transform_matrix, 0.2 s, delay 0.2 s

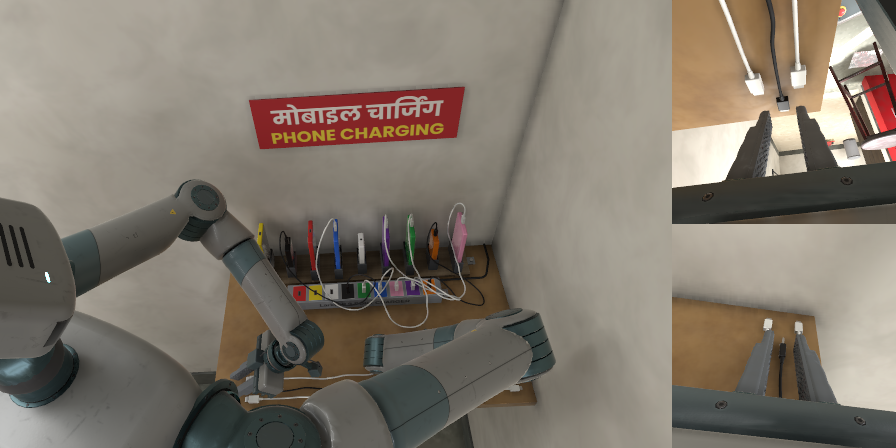R 520 -461 885, 35 -84 -42, -92 -39 0, 26. L 290 55 887, -27 61 -74, -91 -41 0, 32. Base. Camera -13 -384 1962, 59 29 -76, 38 -92 -6
right matrix: 0.166 -0.922 0.349 0.520 -0.387 -0.386 -0.837 -0.461 0.907 0.003 -0.421 0.885; gripper: 0.026
left matrix: 0.306 -0.912 -0.273 0.290 -0.677 -0.410 0.612 0.055 -0.670 -0.003 -0.743 0.887; gripper: 0.032
base: 0.000 0.000 0.000

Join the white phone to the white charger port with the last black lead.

right matrix: 0.166 -0.923 0.349 0.521 -0.387 -0.386 -0.837 -0.463 0.907 0.004 -0.421 0.880; gripper: 0.016
left matrix: 0.306 -0.912 -0.273 0.290 -0.676 -0.410 0.612 0.057 -0.670 -0.003 -0.742 0.881; gripper: 0.023
